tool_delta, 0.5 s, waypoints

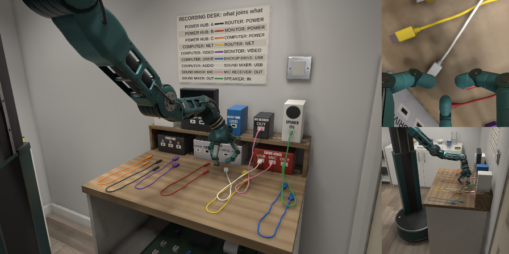R 109 393 903, 0 100 -1, -100 0 -5, 32, tips 0 -24 136, 21 12 137, -21 12 136. Base. Camera 430, -1 26 97, 100 2 0

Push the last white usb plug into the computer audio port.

R509485509500500467501t500500500i500500500m500500500 B500500500
